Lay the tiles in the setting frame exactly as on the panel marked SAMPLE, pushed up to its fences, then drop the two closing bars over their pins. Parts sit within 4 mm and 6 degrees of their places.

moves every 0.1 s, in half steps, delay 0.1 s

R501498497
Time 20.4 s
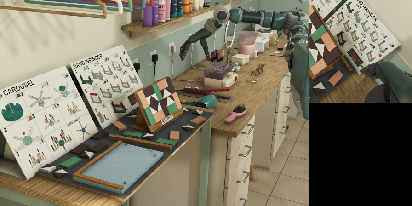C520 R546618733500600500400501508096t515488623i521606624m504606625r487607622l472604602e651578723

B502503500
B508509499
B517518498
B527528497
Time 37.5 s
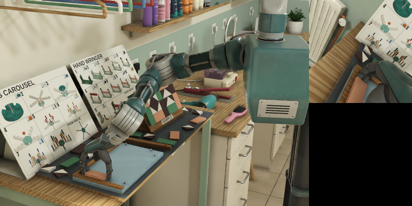C520 R454668558499600501410499545069t514503624i524587625m507586626r490543556l478542550e506602623

R504498501501500502500t500498500i500502500m500502500
R505498502503500508500t500498500i500503500m500502500
R507496502507500514500t500496500i500505500m500506500r500499501l500499501
R510496503508500516500t501499500r500499502l501497503
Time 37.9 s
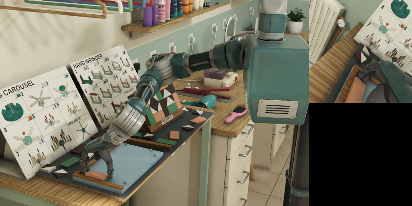C520 R454668559496600502411496545074t514500624i524590625m507589626r490543556l478542550e506602623

R507496502508500516500r500498506l500499504
R496498506r500499504l501498504
R484498508r500499507l501499505
R474498511501500502500r500499505l501499504e497488503
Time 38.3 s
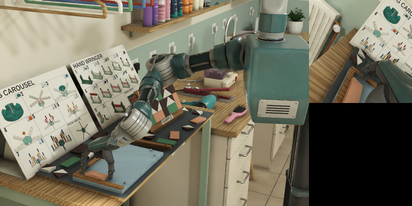C520 R454667560487599506411486544079t515499624i524593625m507593626r490541561l478539555e506602623

R474500510l500500503
R481500507
R488500502r500500501l500500501
hold
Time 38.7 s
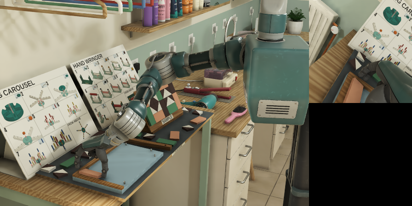C520 R449667562487599506411485544079t515499624i524593625m507594626r490540565l478539558e506601624

hold
Rt500502501
hold
Rt501503501
hold
Rt501503500
hold
R502500499t501503500
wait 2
Rt500503500
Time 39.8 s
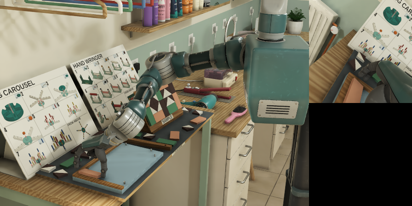C520 R449667563487599506411485544079t515499624i524593625m507594626r490540566l478539559e506601624

R503498497t500504500
R509492495
R513480500501504497500
R512462515503510490500t500502501
R512462532502516482500t500507500i500494500m500495500
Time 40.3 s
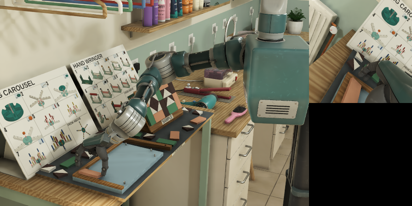C520 R450665563488599507412486546076t515503624i524593625m507594626r490540566l478539559e506600624

R511476547502524476500t500511500i500488500m500489500
R516494560501530478500i500487500m500488500e505488519
R520498573502536487500t500509500i500489500m500488500
R524498583500538494500t500503500i500498500m500499499
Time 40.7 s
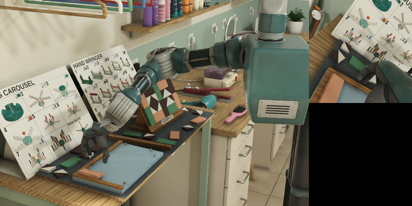C520 R453661574503600508421498561054t516513624i524581625m507583626r490540566l478539559e507597628

R527500586499540498500t499499500i500499500m500498500
R527500586500540500500t500498500i500499500m500499500
R526500584502542499500t500504500i500496500m499495500r500500499e526502542
R525500585502542499500t500502500i500498500m500498500r500499500e526498542
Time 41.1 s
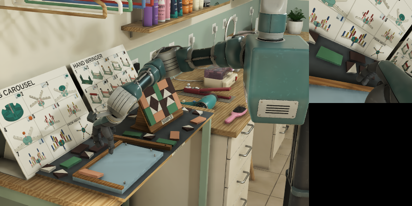C520 R459661592507600506441499580050t515513624i524579625m507579625r490540566l478539559e512598637

R525500585502540499500t500503500i500499500m500498500r500499500e528498543
R527498586500540500500r500500501
R527498586500540500500
R527500586499540498500e530480542
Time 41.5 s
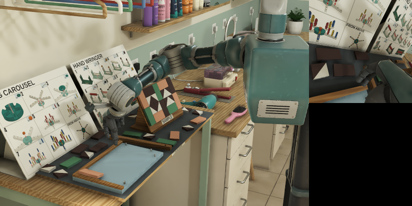C520 R464661610508600504466499594045t515517624i524577625m507577625r490540566l478539559e518598646

R525500587502540499500e526474537
R525496587502542499500e530482536
R527498586500542500500e534496534
R525498587500540500500
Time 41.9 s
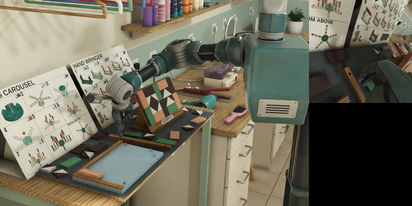C520 R469661628510600502495499600045t515517624i524577625m507577625r490540566l478539559e524595655

R527500586500540500500
R524504577500536500500
R521514563502530499500
R514516539502520499500
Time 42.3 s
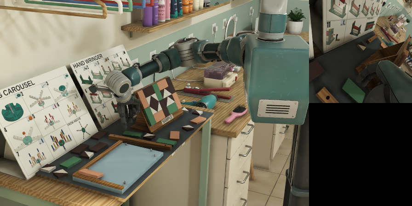C520 R474662645510600499522499598045t515517624i524577625m507577625r490540566l478539559e532595661

R508508516
R503500501500502500500
R501498497
hold
R501512497
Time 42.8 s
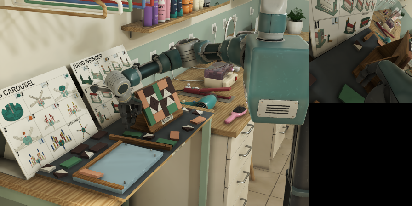C520 R475663648510599498528499596045t515517624i524577625m507577625r490540566l478539559e534595662

R501534497500502500500
R501546497e492514490
R501540497
R501526497
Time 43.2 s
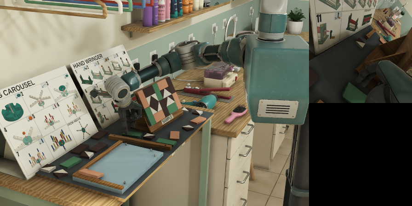C520 R475669648510599498529499596045t515517624i524577625m507577625r490540566l478539559e533598661

R503518497
R501510497
hold
hold
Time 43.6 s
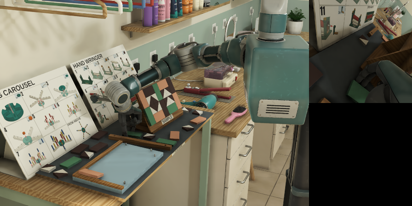C520 R475673648510600498529499596045t515517624i524577625m507577625r490540566l478539559e532599660

Rt500502500i500498500m500497500
Rt500505500i500496500m500495500
Rm500495500
Rm500495500
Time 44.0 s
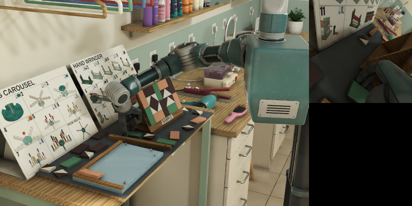C520 R475673648510600498529499596043t514517624i523577625m507574625r490540566l478539559e532599660

Rt501506500i501495500m500500499
Rm500501500
Ri501500500
Rt500507500
hold
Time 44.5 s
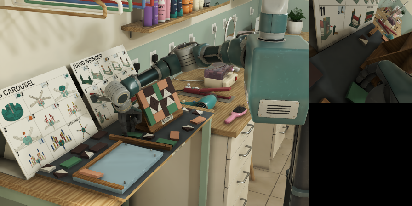C520 R475673648509600498529499596042t515518625i524577625m507573625r490540566l478539559e532599660

Rt500507500
Rt501508499
hold
Rt501508499
Ri500499500
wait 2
Ri500500501
Rt501503499i501500500m500499500
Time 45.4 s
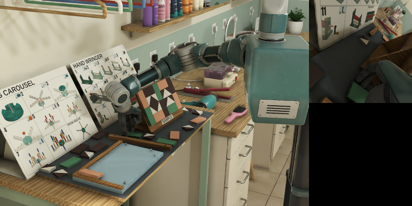C520 R474673648509600498529499596040t514521625i524578625m507573626r490540566l478539559e532599660

Rt501507499i500498500m500497499r500500499
Rt501511497i500495499m500494498r500500497l501501498
R504506499t502515497i499494499m500493498
R506488498r500500497l501501497
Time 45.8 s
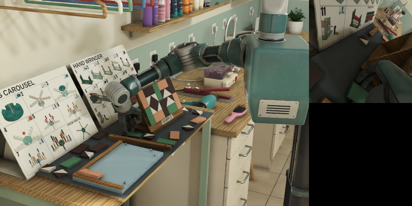C520 R475673648509600498529499596035t514524624i524577625m507571625r490540565l479539558e532599660

R504468494500496500500t501512498r500500497
R502446482500486500500i500497500m499492498r500500497l500500498
R503440467500474500500r500500497l500500498
R503454456500464500500
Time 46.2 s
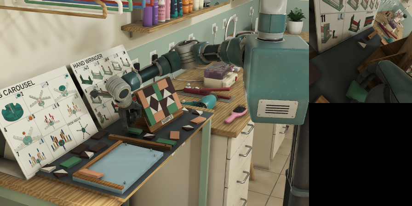C520 R475666646510600499523499597032t516526624i523574625m506572625r490540561l479540555e533597662

R501474455500460500500t499510497r500500497l500501498
R501490455502460499500e496488499
R500496453500460500500
R502498452500460500500r500501498l500501498
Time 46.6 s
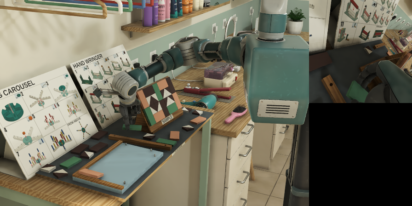C520 R475661638510600502495498600032t515526624i523574625m506572626r490540559l479541553e533594663

R502498454500460500500
R502498454500460500500
R500498453500460500500r499501499
R500498453500460500500
